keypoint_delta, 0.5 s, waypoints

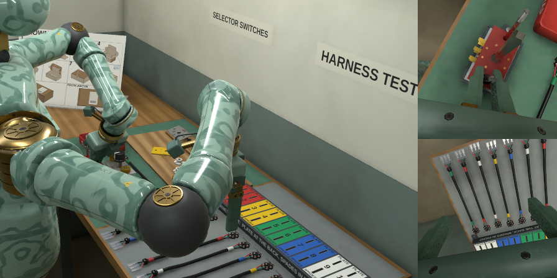R 46 530 853, 0 100 0, -48 0 87, 110. L -281 697 1349, -39 85 36, 68 0 73, 12. Base. Camera 764, 3 41 91, 100 -6 0

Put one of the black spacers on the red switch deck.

R500500500 L500499500512501512488501485 B500500500
